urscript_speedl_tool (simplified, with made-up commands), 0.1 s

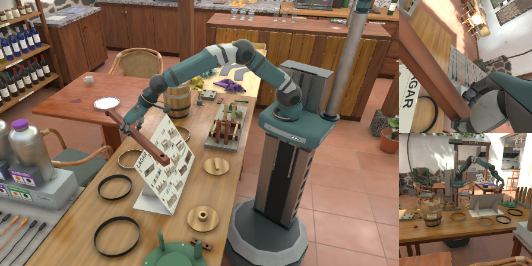R -276 699 1012, -19 95 25, -78 1 -63, 22, tips 16 29 125, 23 66 124, 4 66 123. Base. Camera 1049, 0 57 82, 100 0 0

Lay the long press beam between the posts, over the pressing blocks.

speedl(in_tool([0.000, 0.000, 0.000, 0.00, 0.00, 0.00]), a=5)
rq_move(235)
set_thumb([0.000, 0.000, 0.000])
set_index([0.000, 0.000, 0.000])
set_middle([0.000, 0.000, 0.000])
set_base([-0.236, 0.000, 0.03])
